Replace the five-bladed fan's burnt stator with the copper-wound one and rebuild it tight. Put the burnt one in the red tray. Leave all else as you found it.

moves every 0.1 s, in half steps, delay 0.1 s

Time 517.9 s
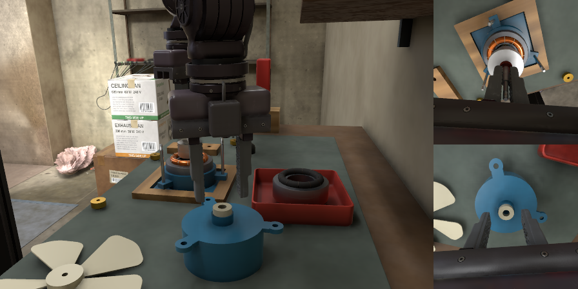C517 R499546351500600500598500519043e437436333 L484536411500600500440500420009e474436478

L496506502
L497506500
L499506502
L498506503
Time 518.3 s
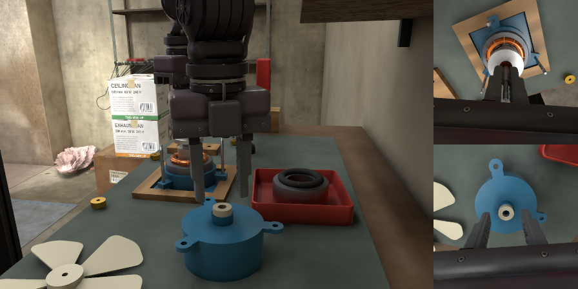C517 R499546351500600500598500519043e437436333 L484538411500600500440500420009e473437478

L498508503
L498508503
L498506503
L498506503
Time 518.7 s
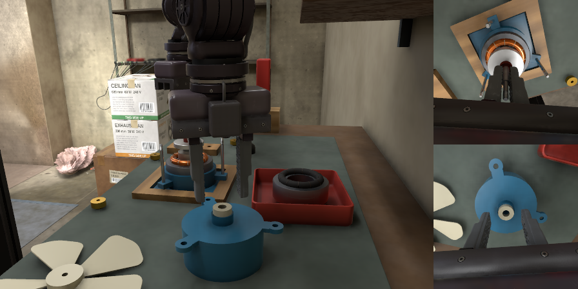C517 R499546351500600500598500519043e437436333 L484541412500600500440500420009e473438477

L498506503
L497506500
L497506500
L498506503
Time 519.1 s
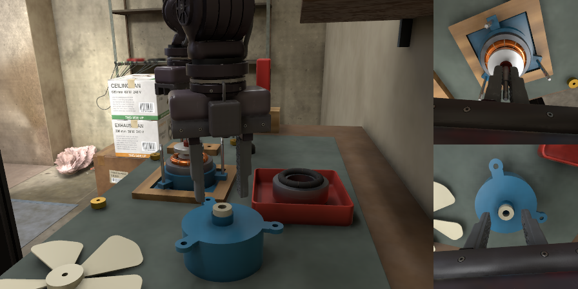C517 R499546351500600500598500519043e437436333 L484543411500600500440500420009e473439477

L498506503
L498508503500498500516
L499504502
L498498503
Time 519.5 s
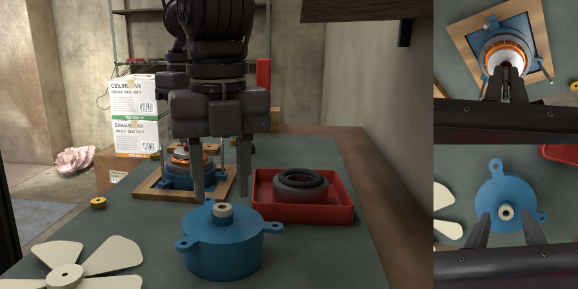C517 R499546351500600500598500519043e437436333 L483545411500600500440500420009e472441476

hold
L499498502
hold
hold
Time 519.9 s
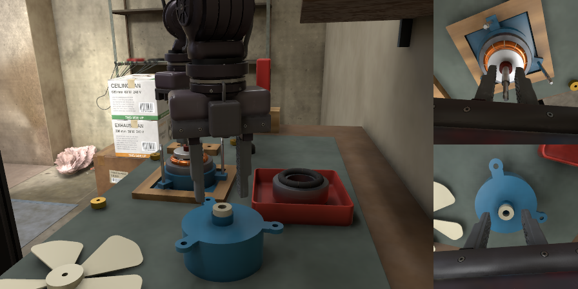C517 R499546351500600500598500519043e437436333 L484545411500600500441500420025e472441476

hold
R496500502
R499514502
R499530502
R498532503
R498526503500500500460
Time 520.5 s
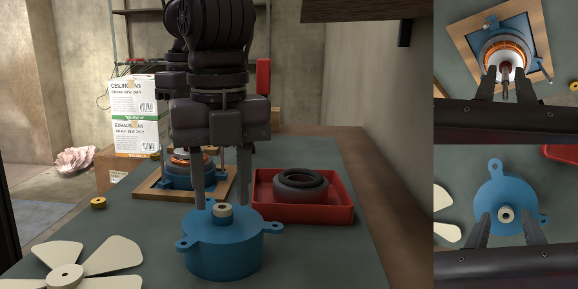C517 R499551351500600500598500519043e438440335 L483545411500600500441500420025e472441476

R499514502498500499460
R496504502498500499460
hold
R498498503500500500460
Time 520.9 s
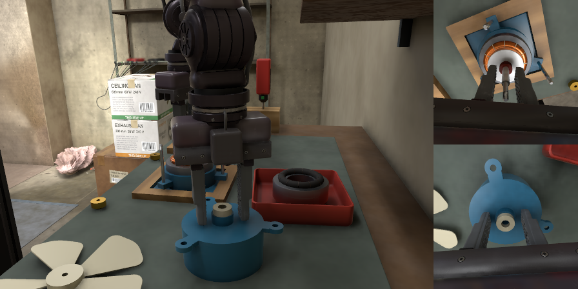C517 R499554351500600500598500519033e438441336 L483545411500600500441500420025e472441476

hold
hold
hold
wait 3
R497476508 L498472503500496500500
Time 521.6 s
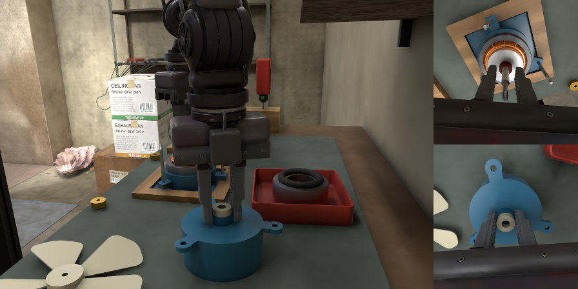C517 R499554351500600500598500519025e438441337 L483545411500600500441500420025e472441476

R495452516 L498444503500494500511
R488434539 L498426503500492500500
R477426561 L498424506500490500500
R476424576 L504442521500490500500
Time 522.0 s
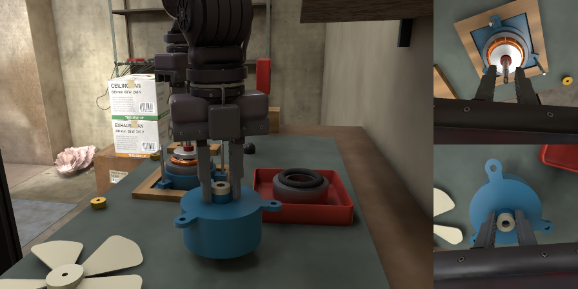C517 R497544357500600500598500519025e437434332 L484532411500600500445500417025e474434480

R474430581e508466509 L509468540500490500500
R476434586 L521498564500488500500
R478436590 L530522585500488500500
R475440590 L531536593500488500500e494508566
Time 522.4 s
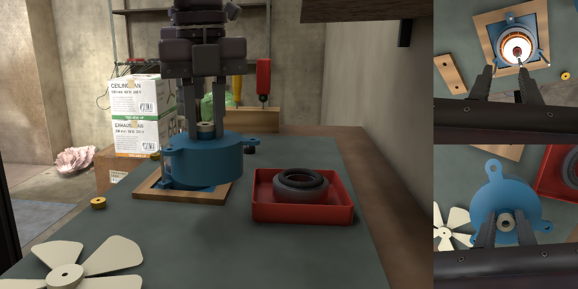C517 R493530372501600500598499519025e438428333 L486527419500600500451500413036e474432488

R475440590e521468534 L531542593500486500500e490510561
R472444590e525454545 L529546589500484500500e488516554
R471450592e525448555 L529548586498484499500
R471464589502500501500e524468560 L527550585498486499500
